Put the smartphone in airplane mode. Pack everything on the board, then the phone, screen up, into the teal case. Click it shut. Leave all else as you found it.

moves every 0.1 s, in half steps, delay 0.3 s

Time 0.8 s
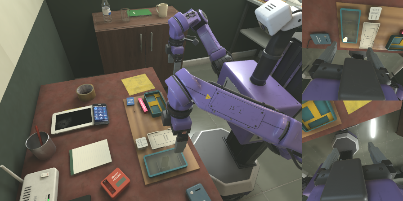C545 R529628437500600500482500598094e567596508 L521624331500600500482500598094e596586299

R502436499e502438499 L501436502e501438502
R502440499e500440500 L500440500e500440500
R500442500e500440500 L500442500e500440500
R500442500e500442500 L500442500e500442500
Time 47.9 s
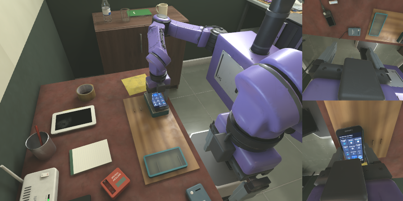C545 R509645394502600501405502468067e512591477 L537588287500600500476500597094e612568272

R489518535
R487528540
R490530530
R495530516
R498524505
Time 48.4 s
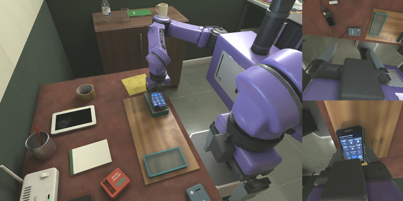C545 R509646396502600501405502468067e513593479 L537588287500600500476500597094e613568272

R501516502501500502500
hold
R501504502
hold
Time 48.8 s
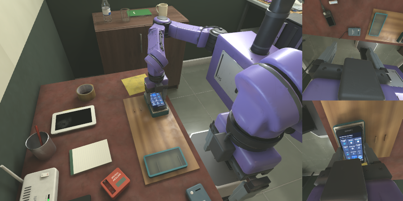C545 R507650399502600501405502468067e514595483 L537588287500600500476500597094e612568272

hold
hold
R500500500500500500510
R500500500500500500508
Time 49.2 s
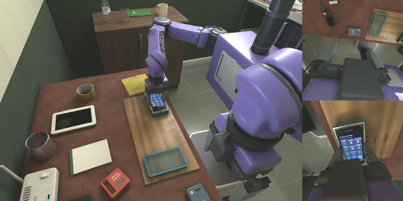C545 R507651400502600501405502468067e514596483 L537588287500600500476500597094e612568272

hold
hold
R500490500 L496510506
R500474500 L490526516
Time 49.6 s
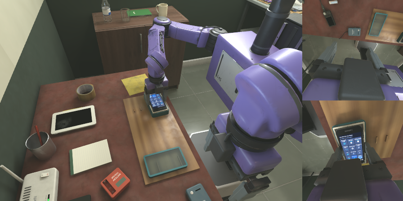C545 R507651400502600501405502468075e514596483 L537588287500600500476500597094e612568272

R497452504e504478503 L481552530e485526488
R497434511e506470508 L474580545500498500500e475538481
R490430534 L467600555e470542481
R482440570 L463614564500496500500e468536485
R476456602 L461620569
